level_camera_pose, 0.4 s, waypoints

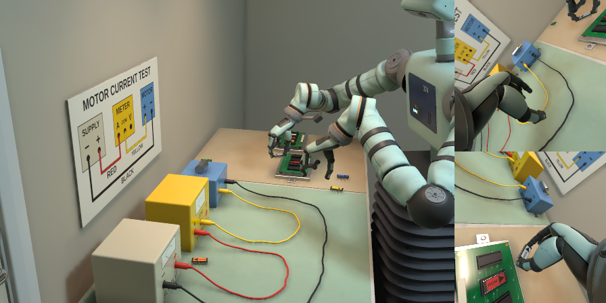R 163 571 1476, 0 100 0, -92 0 -38, 20, tips 13 17 105, 12 61 105, 5 38 53. L 229 516 1187, 0 100 0, 97 0 -26, 30, tips 13 -10 105, 13 -69 105, 5 -37 63. Base. Camera 638, 0 36 93, 100 0 0
R541643619500600500408500462020t500500500i500500500m500500500 L557629547500600500597500474030t500500500i500500500m500500500 B500500500

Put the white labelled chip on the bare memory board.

R546643624500600500400500491005t500508499i501492499
